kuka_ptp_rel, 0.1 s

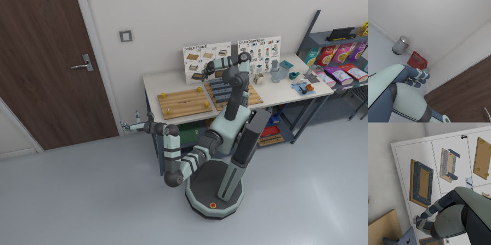R joints 159 44 16 117 68 11 -24, 448 -446 912, -16 -37 -92, 91 -42 1, 0, tips 12 30 104, 14 46 106, 6 36 58, -8 34 51. L joints 159 83 79 125 85 21 61, 463 395 1182, 93 -38 -5, -34 -88 34, 81, tips 13 10 103, 18 -89 104, 3 -89 105, -11 -90 102. Torso joints 599. Base. Camera -173 888 2081, 33 -55 -77, -83 -56 4

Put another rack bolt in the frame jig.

R: PTP_REL {A1 -1.13, A2 -2.38, A3 2.24, A4 -0.25, A5 -0.73, A6 -1.37, A7 0.44}
R: GRIP(0.1)
